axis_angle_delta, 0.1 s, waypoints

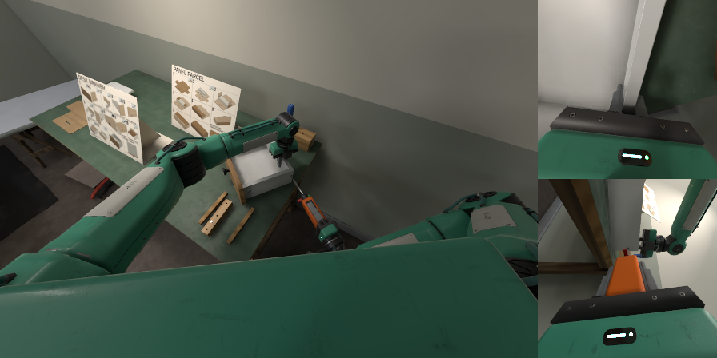R 396 -192 56, 94 33 -1, -5 17 98, 42. L 633 -117 41, -2 3 -100, 31 -95 -4, 15. Base. Head -6 55. Camera 126 -10 670, 56 -5 -83, -10 -100 0

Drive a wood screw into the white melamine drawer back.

right position: 0.5 0.2 0.1; rotation: 0.90 -0.38 0.23 0.2; gripper: 3.2
left position: -0.3 -0.1 0.0; rotation: 0.07 -0.95 -0.30 0.9; gripper: 0.0
base: 0.0 0.0 0.0
